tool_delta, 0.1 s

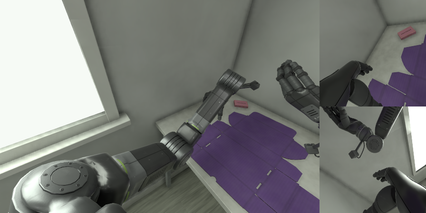R 397 187 356, 42 -47 78, -90 -16 39, 96, tips 15 -12 123, 21 106 124, 4 106 125, -13 107 122, -28 104 102. L 249 440 520, 0 100 -7, -1 -7 -100, 96, tips 15 12 123, 21 -106 124, 4 -106 125, -13 -107 122, -28 -104 102. Base. Head 44 35. Camera 559, -3 61 79, 100 5 0

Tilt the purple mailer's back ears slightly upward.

R575452493527545521500t500500500i500500500m500500500r500500500l500500500 L500500500 B500500500
